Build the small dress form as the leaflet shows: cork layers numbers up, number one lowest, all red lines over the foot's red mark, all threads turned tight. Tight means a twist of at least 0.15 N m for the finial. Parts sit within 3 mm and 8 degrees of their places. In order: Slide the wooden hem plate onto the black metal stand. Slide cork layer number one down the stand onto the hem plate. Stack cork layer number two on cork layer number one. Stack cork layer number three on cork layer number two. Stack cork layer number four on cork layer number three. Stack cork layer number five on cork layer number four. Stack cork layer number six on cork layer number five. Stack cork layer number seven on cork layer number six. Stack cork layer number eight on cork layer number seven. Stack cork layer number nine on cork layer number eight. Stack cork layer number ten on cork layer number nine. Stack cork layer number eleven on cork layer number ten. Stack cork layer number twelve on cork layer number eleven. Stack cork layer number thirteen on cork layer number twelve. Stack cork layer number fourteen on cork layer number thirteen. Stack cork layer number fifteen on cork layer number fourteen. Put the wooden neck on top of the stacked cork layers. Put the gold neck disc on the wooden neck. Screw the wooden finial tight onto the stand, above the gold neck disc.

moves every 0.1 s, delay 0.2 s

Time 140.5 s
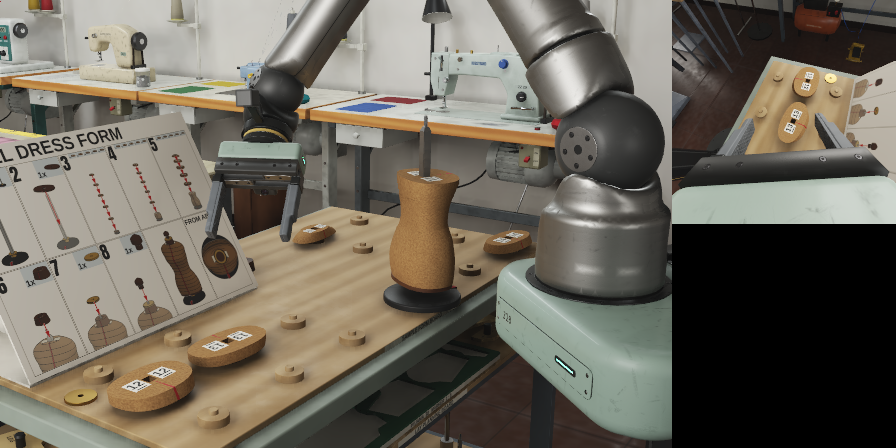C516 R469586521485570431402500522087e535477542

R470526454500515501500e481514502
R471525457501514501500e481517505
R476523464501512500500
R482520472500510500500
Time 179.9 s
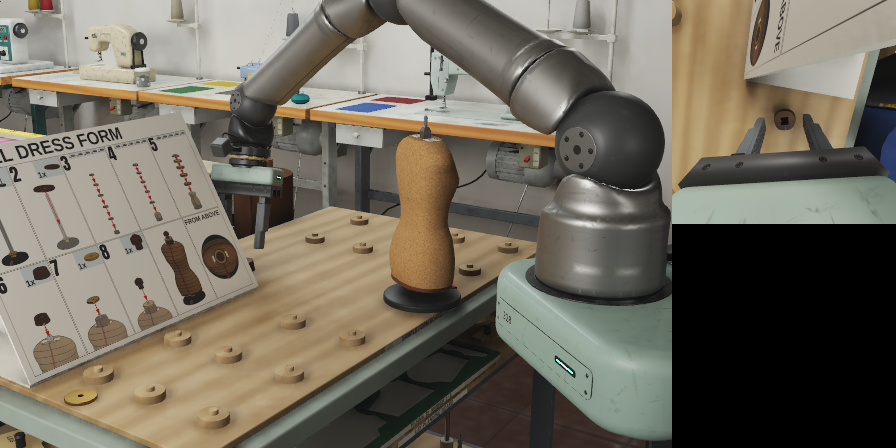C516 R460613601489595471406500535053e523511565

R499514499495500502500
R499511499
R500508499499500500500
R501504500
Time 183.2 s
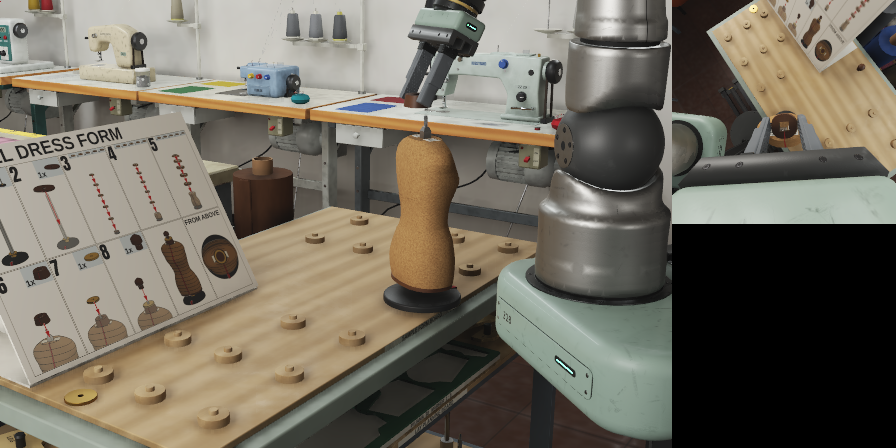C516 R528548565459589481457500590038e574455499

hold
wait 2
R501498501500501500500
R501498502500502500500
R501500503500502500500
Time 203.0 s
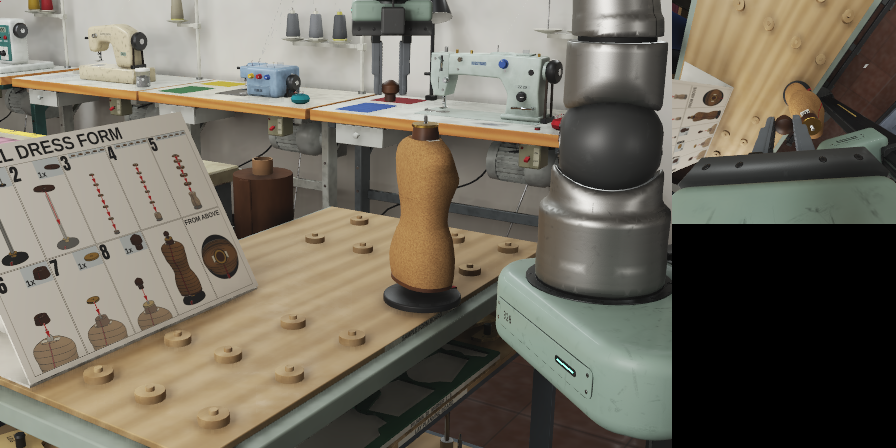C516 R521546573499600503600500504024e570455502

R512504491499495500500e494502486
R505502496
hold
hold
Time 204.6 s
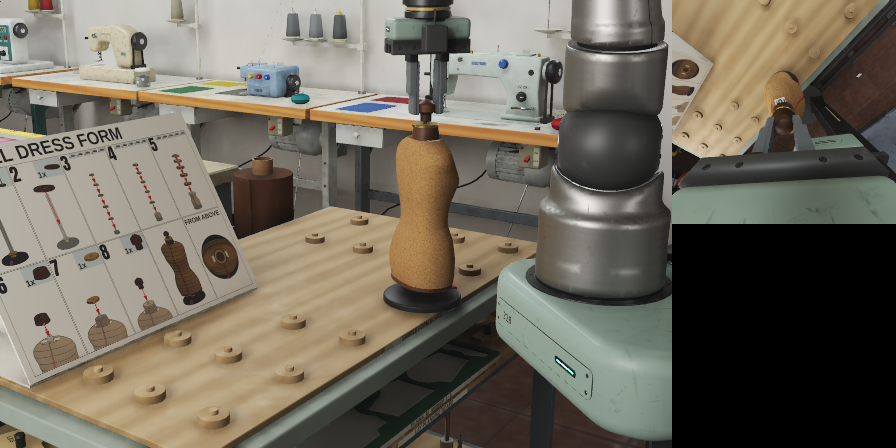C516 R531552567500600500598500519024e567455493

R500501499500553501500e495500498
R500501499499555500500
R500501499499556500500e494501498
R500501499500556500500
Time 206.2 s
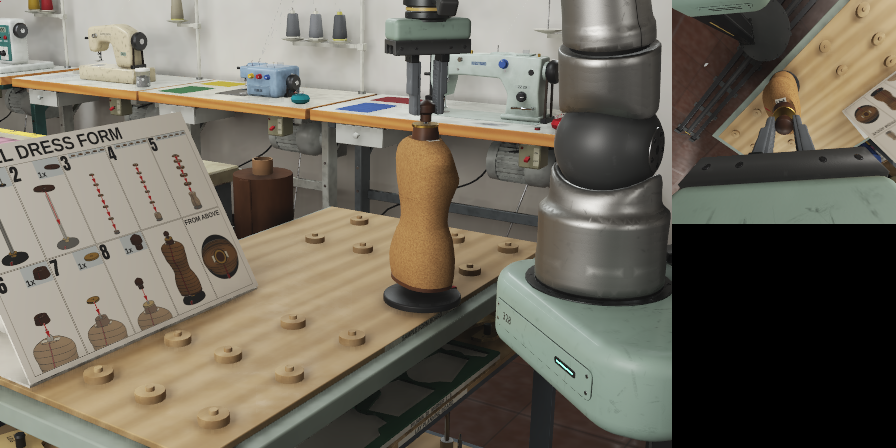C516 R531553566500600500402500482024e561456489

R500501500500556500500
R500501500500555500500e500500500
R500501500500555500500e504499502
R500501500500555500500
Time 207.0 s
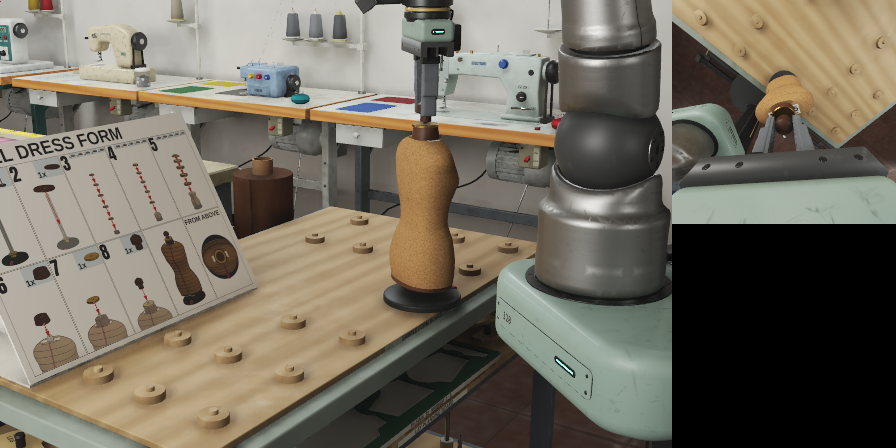C516 R531553566500600500493500600024e560456490

R500501499500555500500
R501501500500551500500
R500501499500532500500
R500501499500512500500
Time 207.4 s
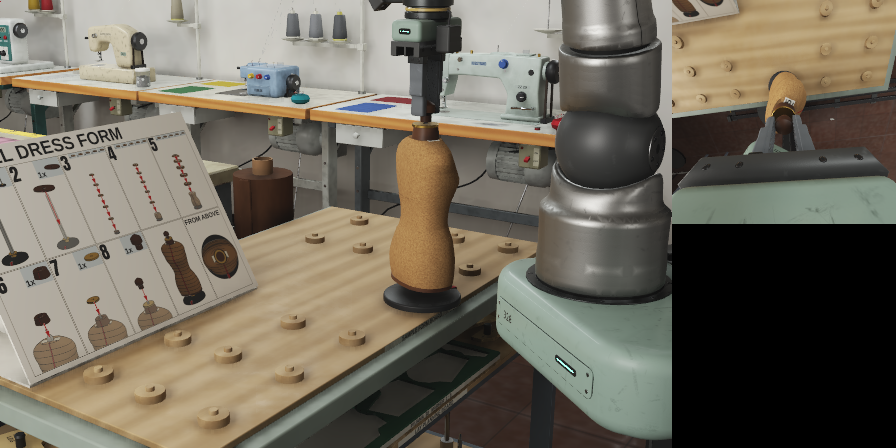C516 R531553566500600500569500573024e560456489

hold
hold
R500500500500500500500
hold
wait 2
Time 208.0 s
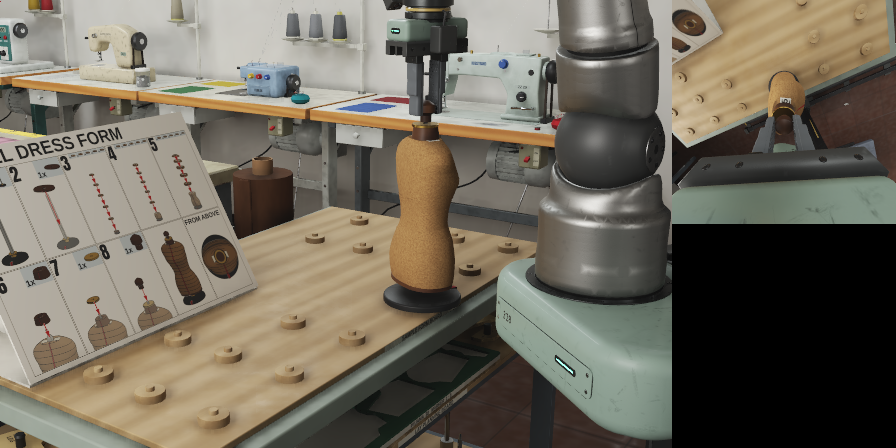C516 R531553567500600501582500557024e558456488

R500500500500500500510
R500500500500500500509
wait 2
R500500500500498500500
R500500499500479500500
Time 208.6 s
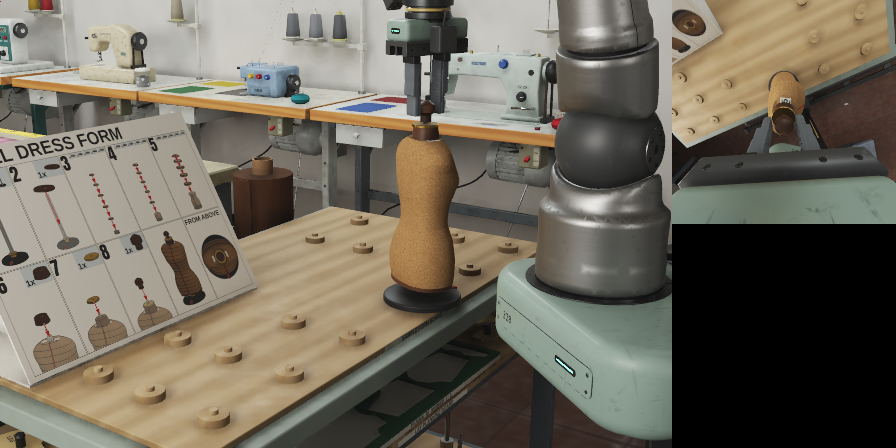C516 R531553567500600500582500557033e558456488

R501501499500455500500
R501501500499444500500e514497508
R500501500500442500500
R499500500500441500500
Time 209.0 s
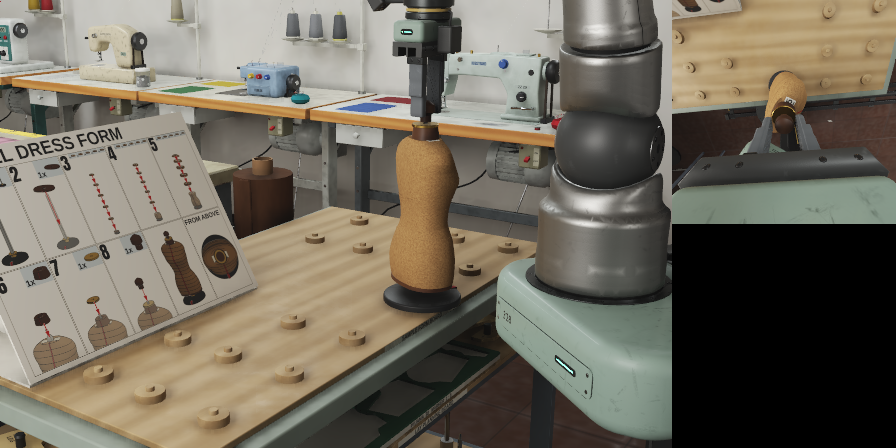C516 R531553566500600500549500587033e561456490

R500500500500441500500
R500500501500441500500
R500500500500441500500
R500500499500442500500e501500500
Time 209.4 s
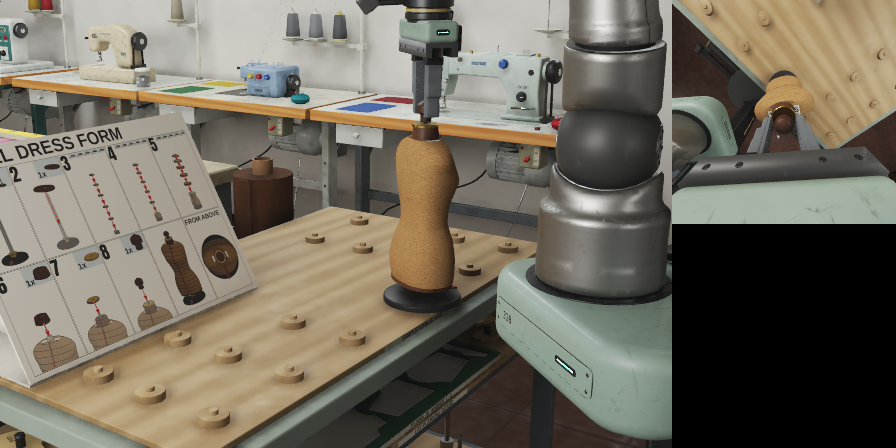C516 R531553566500600500462500593033e566455493

R500500500500442500500
R500500500500441500500
R501500500500441500500
R500500500500441500500
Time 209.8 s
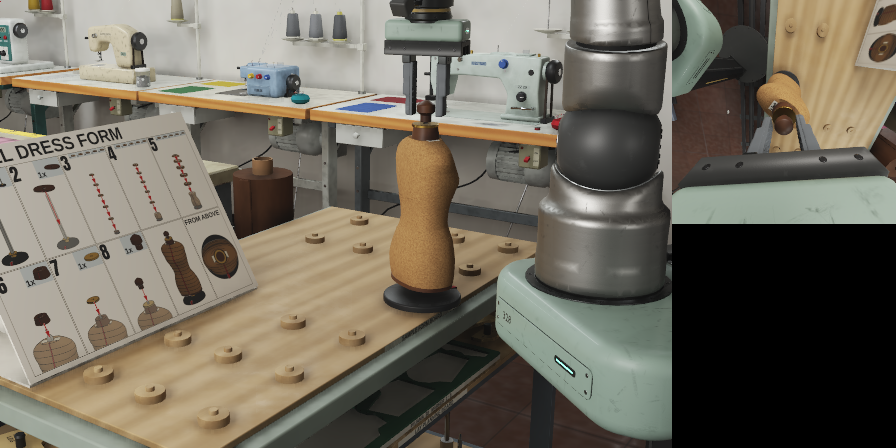C516 R531553566500600500404500529033e567455493

R500500500500441500500
R500500500500441500500
R500500500500442500500e499500499
R500500500500442500500
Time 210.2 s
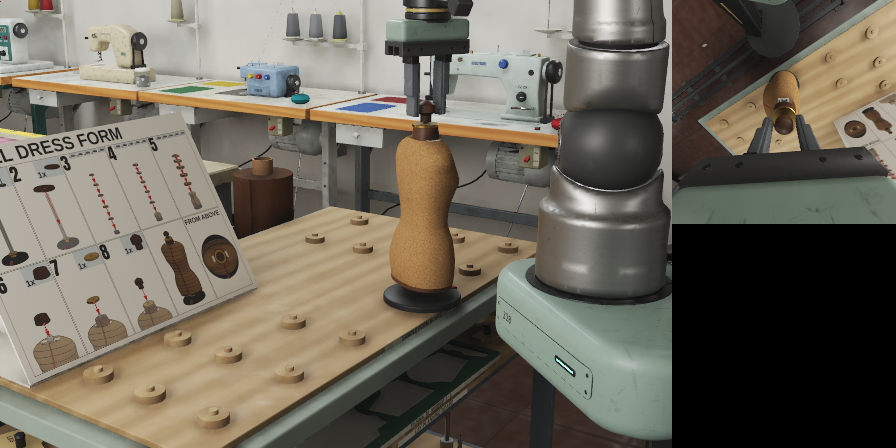C516 R531553566500600500418500443033e569455494

R500500500500441500500
R500500500500441500500
R500500500500441500500
R500500500500441500500
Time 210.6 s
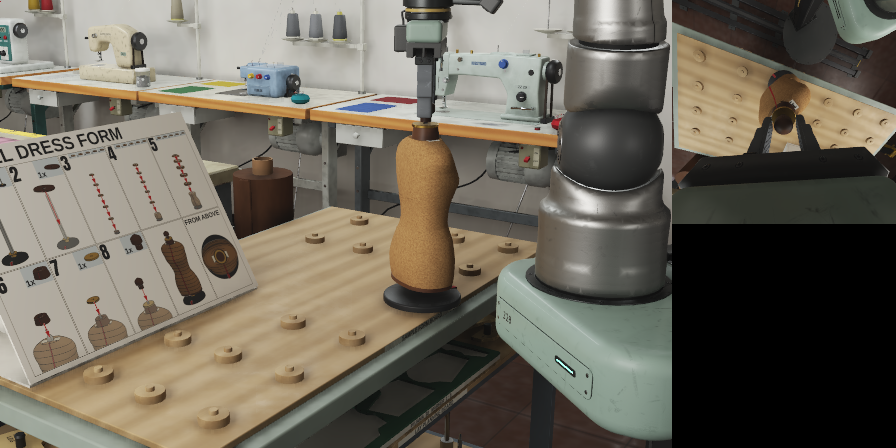C516 R531553566500600500493500400033e569455495

R500500500500441500500
R500500500500441500500
R500500500500441500500
R500500500500442501500
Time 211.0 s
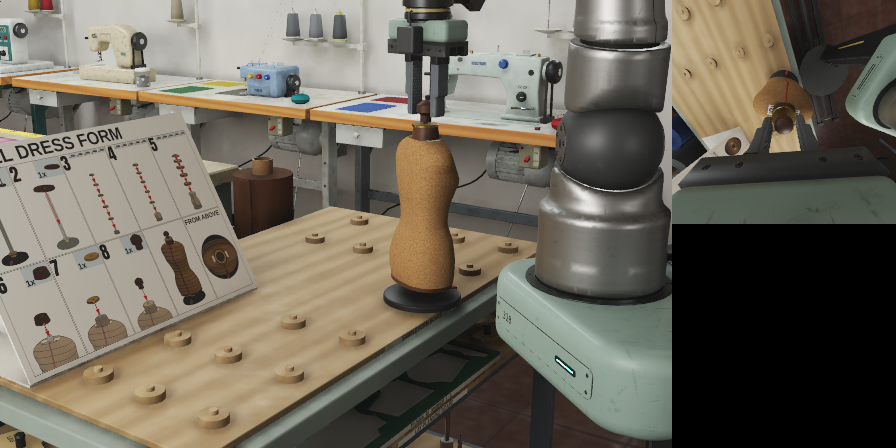C516 R531553566500600500574499433033e571455495

R500500500500443501500e498500498
R501500500500461500500
R500500500500485500487
hold
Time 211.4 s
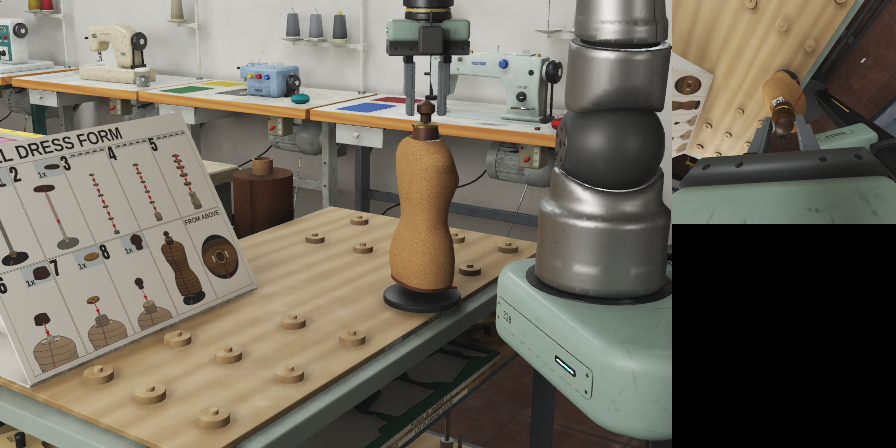C516 R531553566500600500599500511033e571455495

R500500500
hold
R500500500501502500495
R500500500501520500500
R500500500500544500500
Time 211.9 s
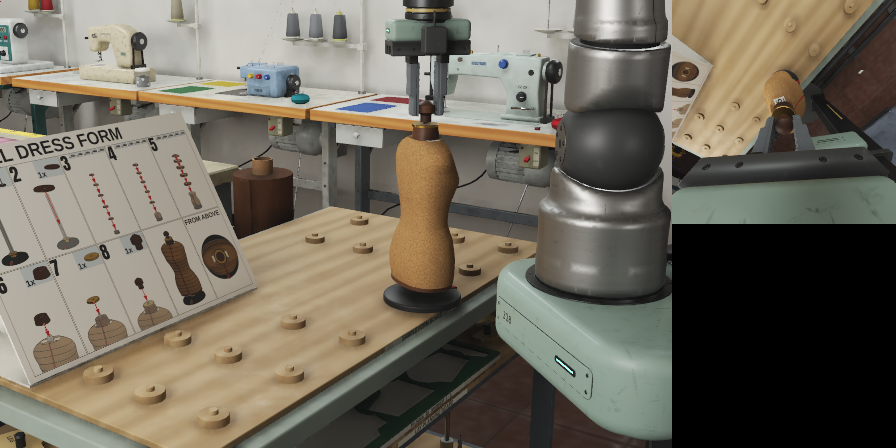C516 R531553566500600500599500517025e571455495

R500500500500556500500
R500500500500558500500
R500500500500559500500
R500500500500559500500
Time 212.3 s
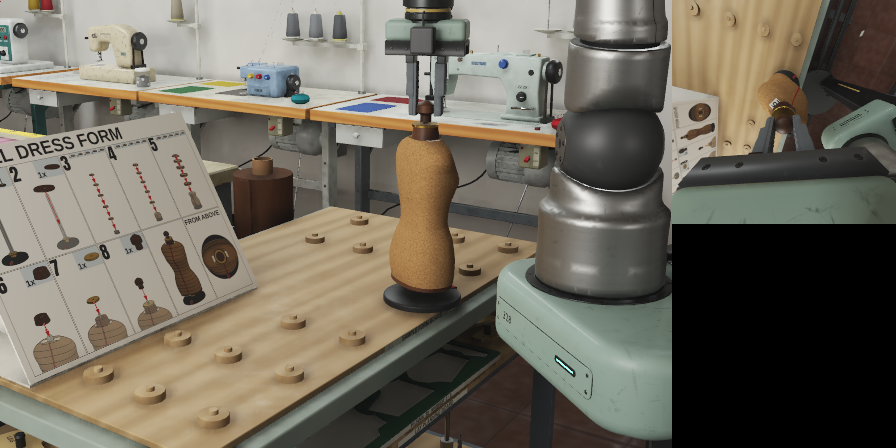C516 R531553566500600500593500463025e571455495

R501500500500559500500e496500498
R501500500500559500500
R501500500500559500500
R501500500500559500500
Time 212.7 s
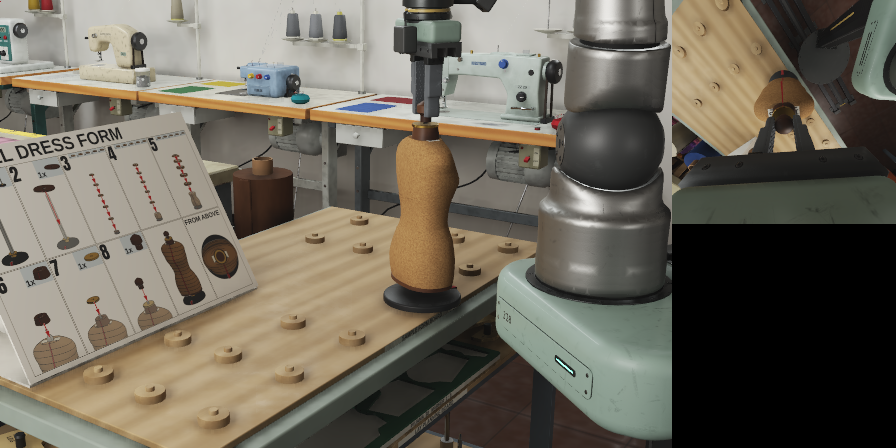C516 R531553566500600500529500404025e570455495

R500500500500559500500
R500500499500558500500
R501500499500559500500e496500497
R500500499500559500500
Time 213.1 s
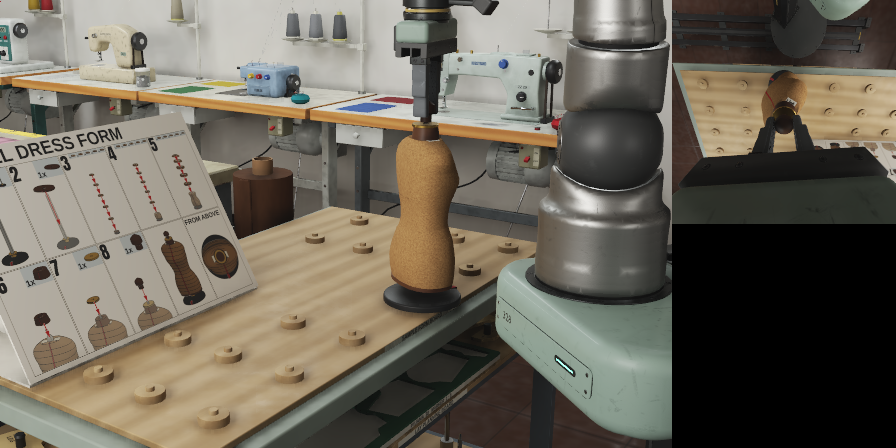C516 R531553566500600500443500418025e569455495

R500500500500559500500
R500500500500559500500
R500500499500559500500e495501498
R500500499500559500500
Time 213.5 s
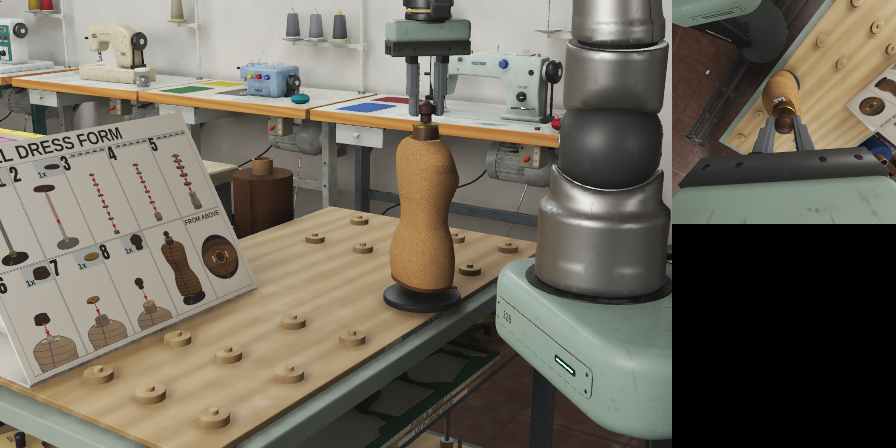C516 R531553566500600500400500493025e568455494

R500500499500559500500
R500500499500558501500e495501497
R500500500500559501500
R500500500500559500500e493501497
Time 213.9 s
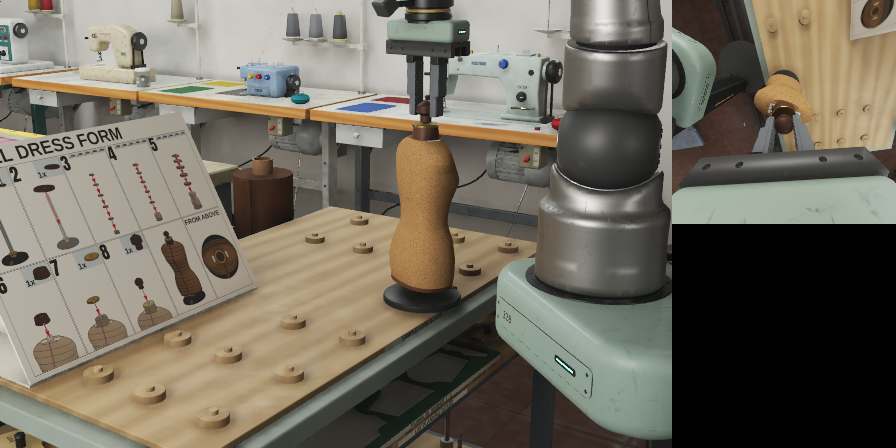C516 R531553566500600500432500574025e567455493

R500500500500559500500
R500500500500559500500
R500500500500558500500e489502494
R500500500500557500500
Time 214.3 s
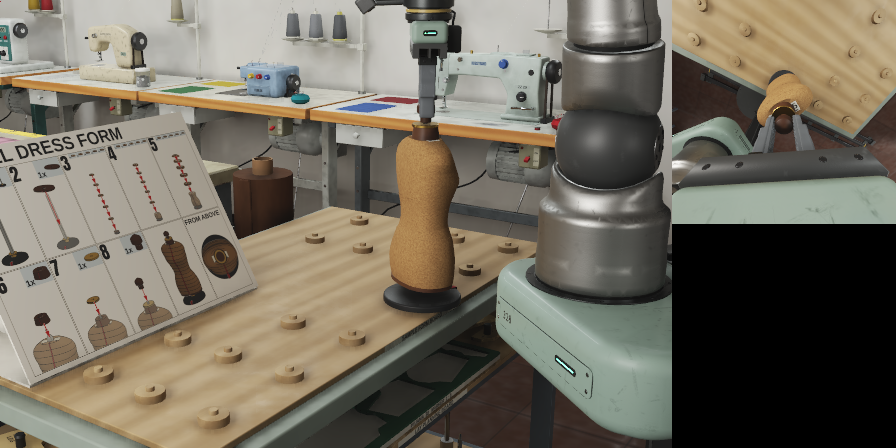C516 R531553566500600500515500599025e564455492

R500500500500539500500
R500500500500515500500
hold
hold
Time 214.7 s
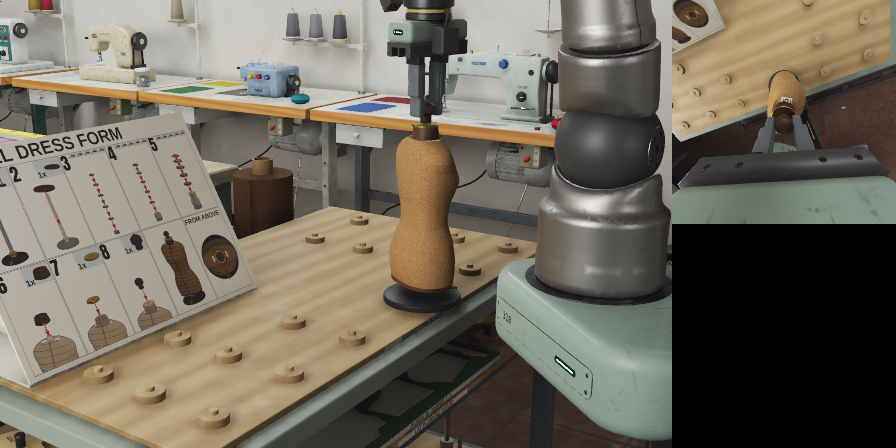C516 R531553566500600500580500560025e560456489

R500500500500500500510
R500500500500500500508
hold
hold
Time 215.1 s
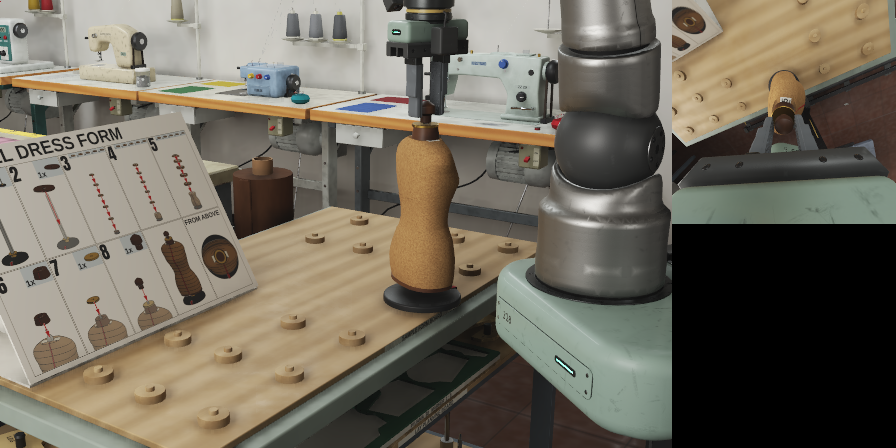C516 R531553566500600500581500558035e560456489

R500500500500490500500
R500500500500468500500
R500500500500449500500e510498505
R500500500500442500500
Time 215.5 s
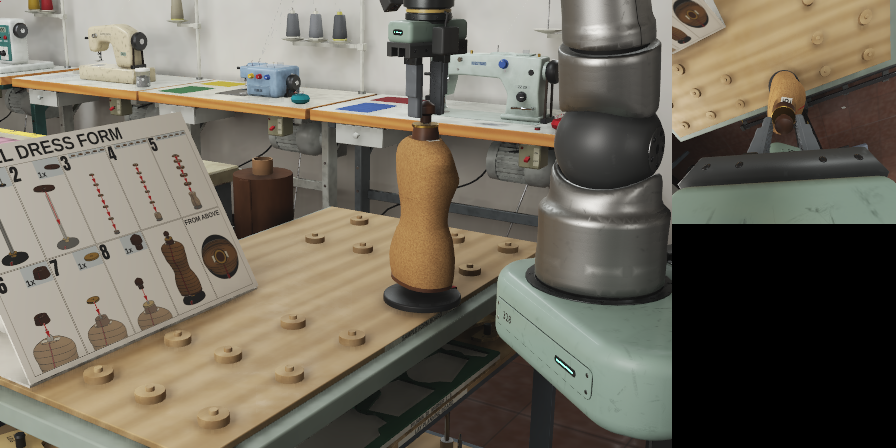C516 R531553566500600500573500568033e560456490

R500500500500441500500
R500500500500441500500
R500500500500442500500
R500500500500442500500e502500501
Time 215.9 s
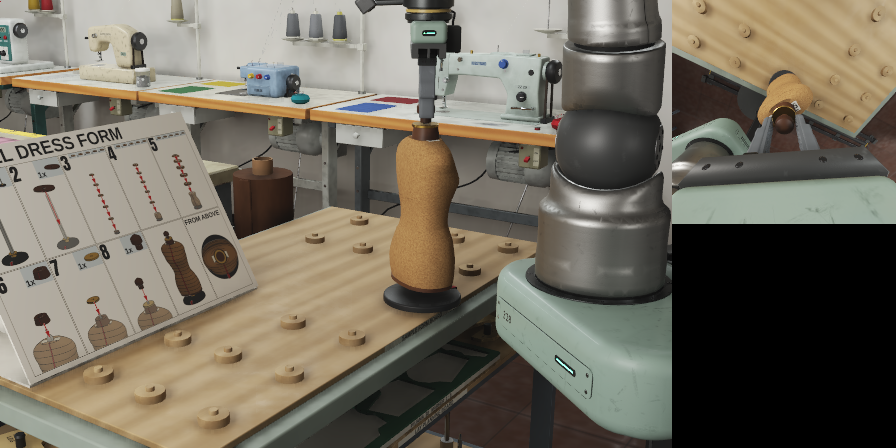C516 R531553566500600500495500600033e565455492

R500500500500441500500
R500500500500441500500
R500500500500441500500
R500500500500441500500
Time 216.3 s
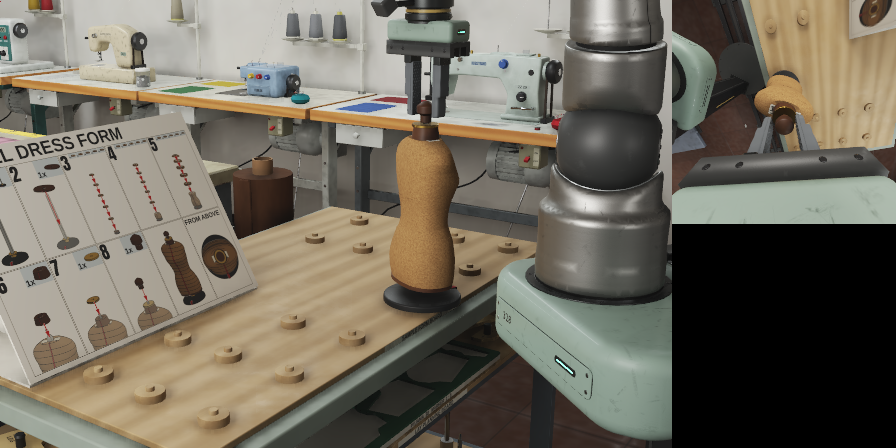C516 R531553566500600500419500559033e567455493

R500500500500441500500
R500500500500442500500
R500500500500441500500e499500500
R500500500500441500500
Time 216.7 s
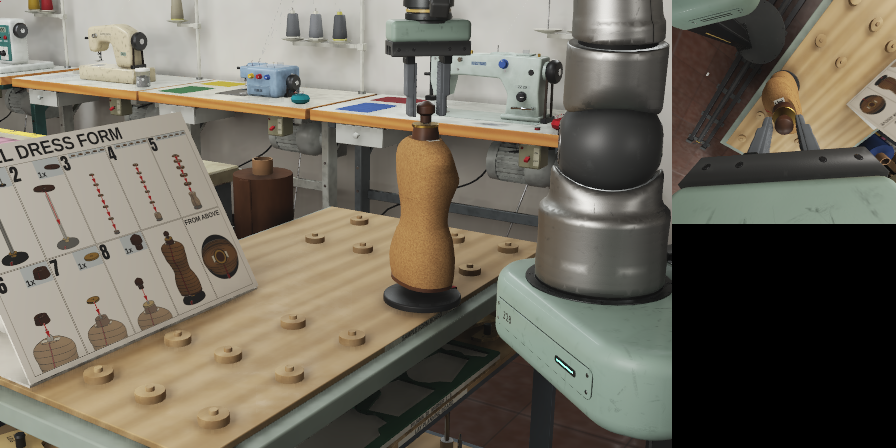C516 R531553566500600500404500473033e569455494

R500500500500441500500
R500500500500441500500
R500500500500442500500
R500500500500441500500
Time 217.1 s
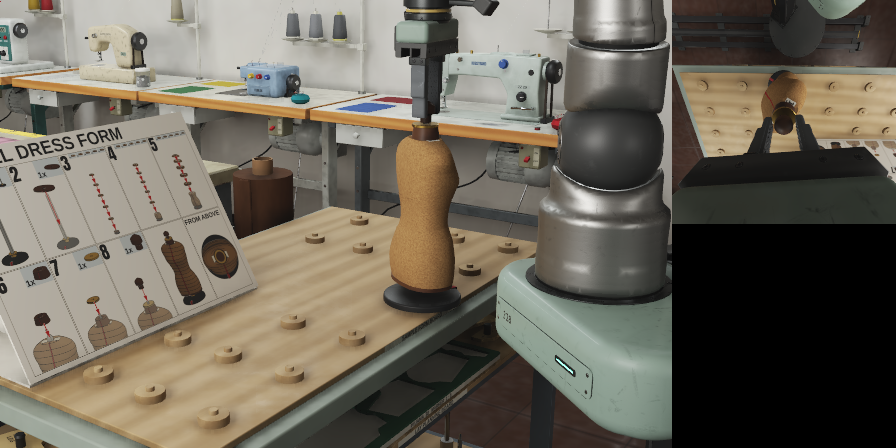C516 R531553566500600500461500408033e569455494

R500500500500441500500
R500500500501442500500
R500500500501442500500
R500500500500441500500e498500499
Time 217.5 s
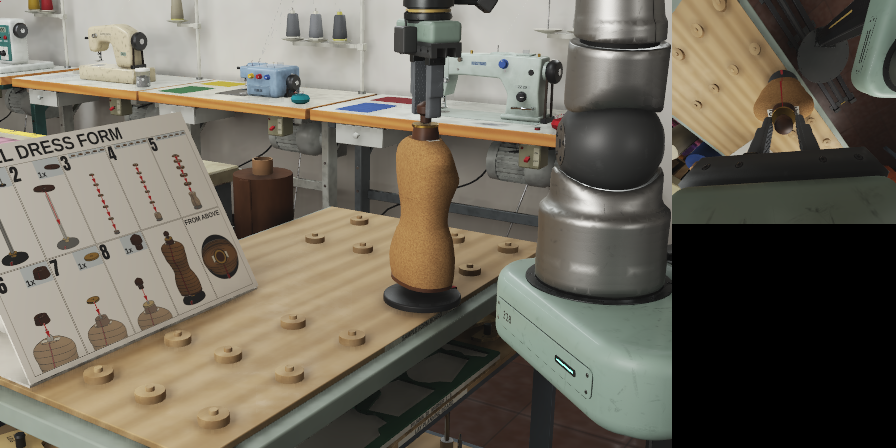C516 R531553566500600500547500412033e570455495

R500500500500441500500
R500500500500441500500
R500500499500450500500
R500500500500474500500
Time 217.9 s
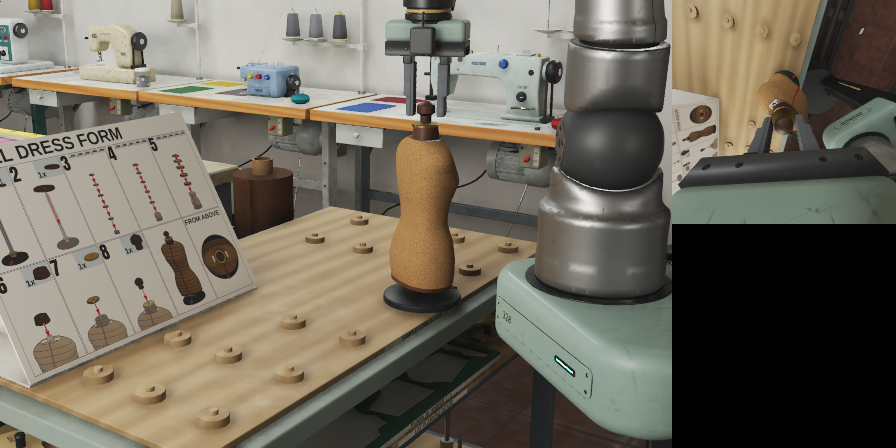C516 R531553566500600500598500482033e570455495

R500500500500493500488
R500500500500499500500
hold
hold
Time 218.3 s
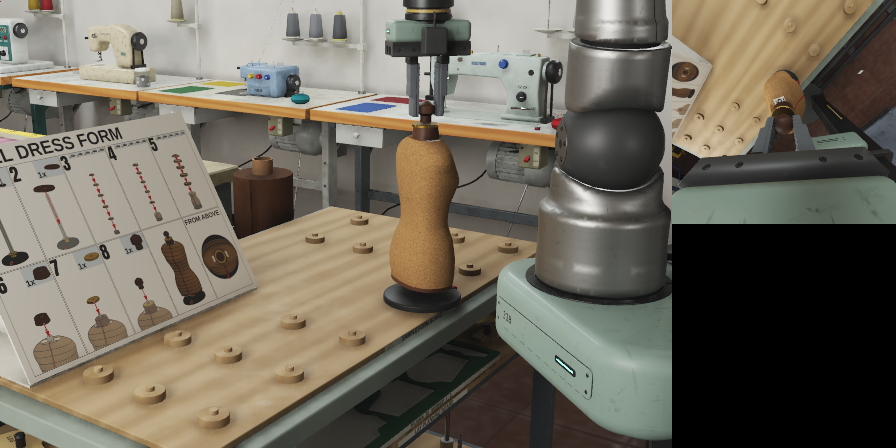C516 R531553566500600500599500517025e571455495

R500500501500510500495
R500500501500532500500
R500500500500551500500
R500500500500558500500
R500500500500559500500
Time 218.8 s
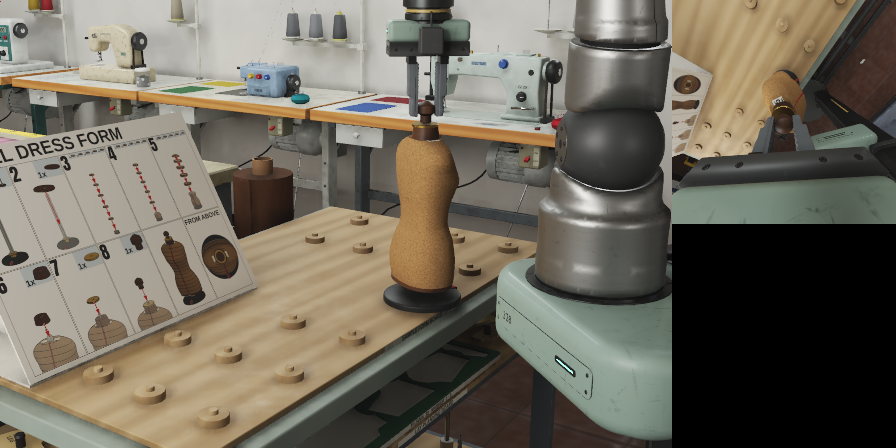C516 R531553566500600500600500495025e571455496

R501500500500559500500e496500498
R501500500500559500500
R501500500500559500500
R501500500500558500500
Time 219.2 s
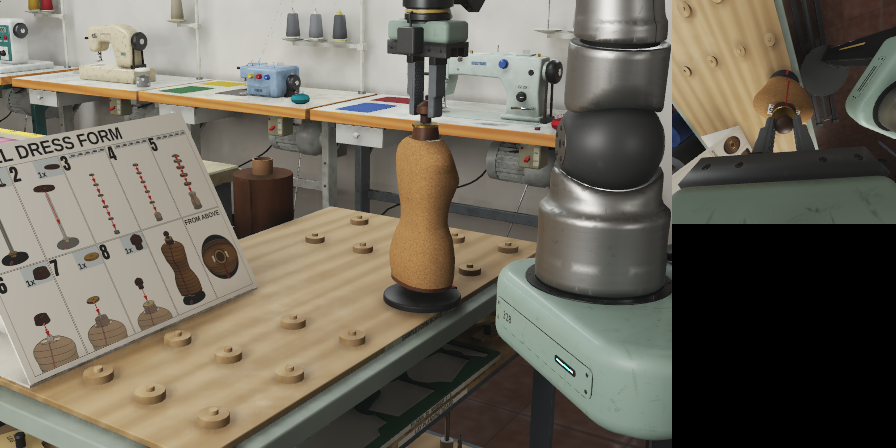C516 R531553566500600500559500419025e570454495

R501500500500559500500
R501500500500559499500
R501500500500559500500e496501499
R501500499500559500500
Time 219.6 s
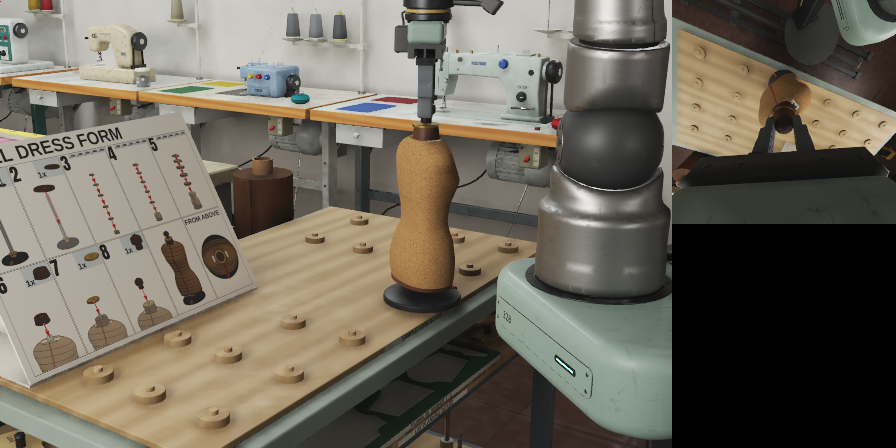C516 R531553566499600500474500404025e570454495

R501500499499559500500
R500500499499559500500
R500500500500559500500e496501498
R500500499500559500500
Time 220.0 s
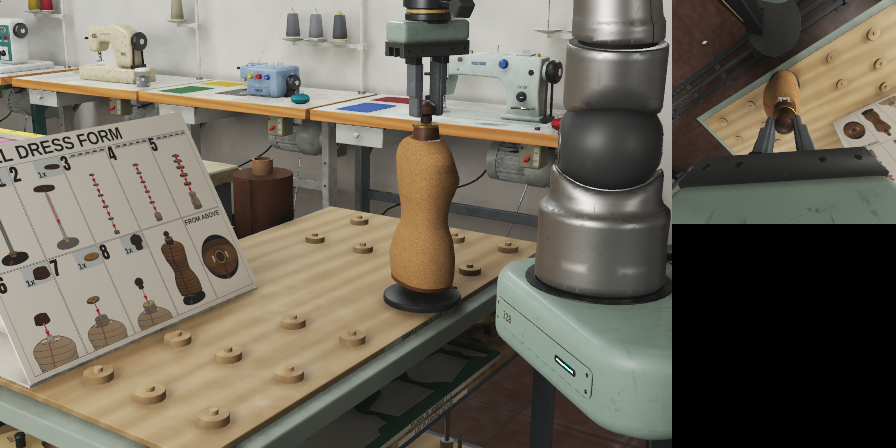C516 R531553566500600500408500460025e569455494

R500500499500559500500
R500500499499559500500
R500500499499559500500e495500498
R500500499500559500500
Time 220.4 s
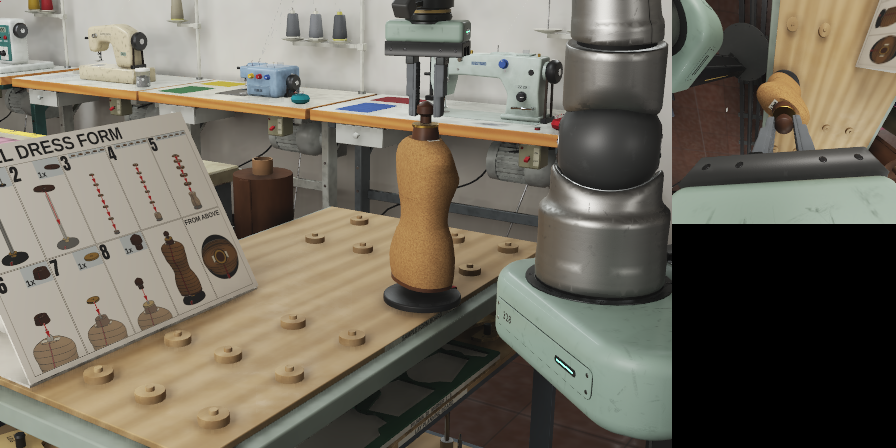C516 R531553567500600500412500547025e568455494

R499500499500559500500
R499500499500558500500e494501497
R499500499500558500500
R499500500500559500500
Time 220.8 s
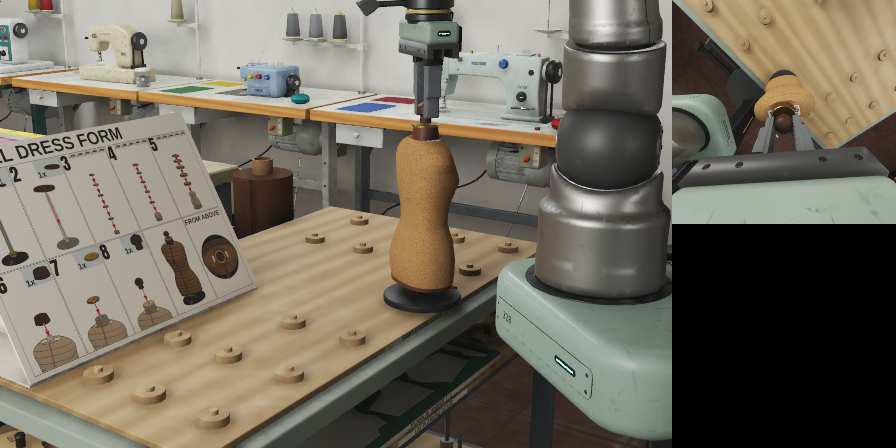C516 R531553566500600500482500598025e566455493

R500500500500559500500e489501495
R499500500500550500500
R499500500500527500500
hold
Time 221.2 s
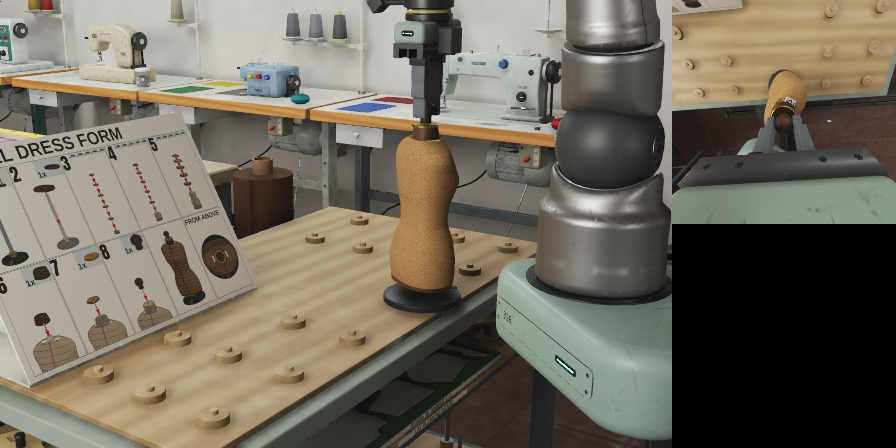C516 R531553566500600500565500576025e562455491

hold
R500500500500500500510
R500500500500500500508
hold
hold
